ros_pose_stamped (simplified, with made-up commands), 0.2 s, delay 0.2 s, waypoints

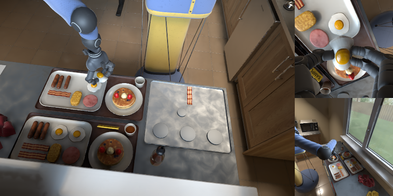R 529 -417 134, -1 1 -100, -77 64 2, 35, tips 0 -31 160, 15 26 161, -15 27 161. Base. Camera 1116 -227 938, -51 6 -86, -1 100 7
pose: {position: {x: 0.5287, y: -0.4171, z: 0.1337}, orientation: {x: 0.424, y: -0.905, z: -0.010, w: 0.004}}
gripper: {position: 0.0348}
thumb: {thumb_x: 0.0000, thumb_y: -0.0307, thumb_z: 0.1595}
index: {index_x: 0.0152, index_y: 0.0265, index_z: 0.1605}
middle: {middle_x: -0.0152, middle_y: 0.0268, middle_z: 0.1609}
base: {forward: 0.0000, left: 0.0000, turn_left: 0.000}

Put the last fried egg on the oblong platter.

pose: {position: {x: 0.4996, y: -0.5173, z: 0.1237}, orientation: {x: 0.425, y: -0.905, z: -0.007, w: 0.006}}
gripper: {position: 0.0192}
thumb: {thumb_x: 0.0000, thumb_y: -0.0271, thumb_z: 0.1579}
index: {index_x: 0.0152, index_y: 0.0243, index_z: 0.1597}
middle: {middle_x: -0.0152, middle_y: 0.0249, middle_z: 0.1604}
base: {forward: 0.0000, left: -0.0001, turn_left: 0.000}
